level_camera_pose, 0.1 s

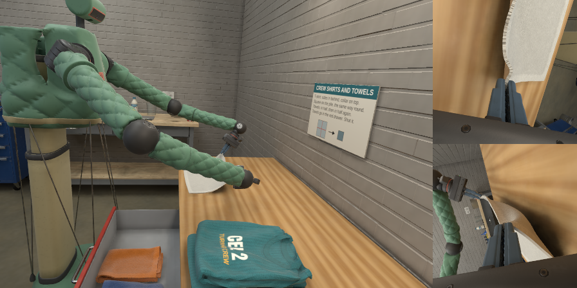R 127 486 1276, -11 30 95, 7 95 -30, 2. L 75 483 1686, -52 81 -25, -82 -56 -11, 3. Base. Camera 1387, 2 24 97, 100 -7 0
R532622569489530595507595470002 L519621672448581475418444489003 B500500500

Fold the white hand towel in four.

R531621569490530595506595470000 L518620672449582475417445488002
